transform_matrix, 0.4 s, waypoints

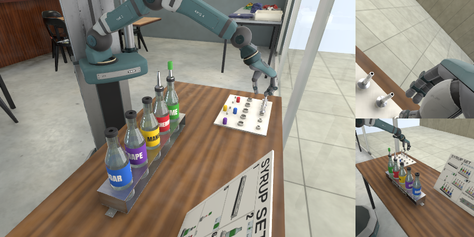R 599 507 128, -1 -1 -100, 74 67 -1, 22, tips 15 29 124, 24 65 125, 6 65 125. Base. Camera 1135 -167 506, -74 40 -54, 47 88 -1
matrix: -0.671 0.741 -0.005 0.599 0.741 0.671 -0.006 0.507 -0.001 -0.008 -1.000 0.128; gripper: 0.022; thumb: 0.015 0.029 0.124; index: 0.024 0.065 0.125; middle: 0.006 0.065 0.125
base: 0.000 0.000 0.000

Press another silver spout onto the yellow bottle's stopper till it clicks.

matrix: -0.691 0.723 -0.004 0.598 0.723 0.691 0.001 0.539 0.004 -0.002 -1.000 0.105
